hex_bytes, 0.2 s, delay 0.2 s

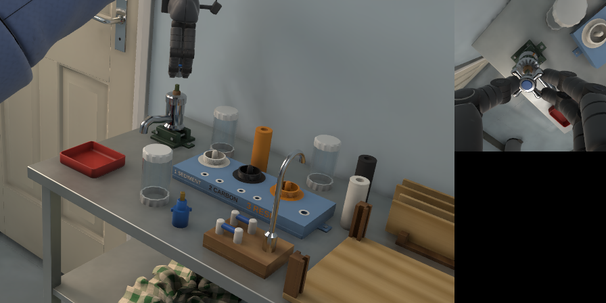R -67 418 1363, 0 100 0, 14 0 -99, 29, tips 0 -25 175, 15 25 177, -15 27 178. Camera 1425, 5 42 91, 99 -11 0

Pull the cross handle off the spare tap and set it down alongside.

80199B88C7FF7FF98AE858007B483980083E824800846820
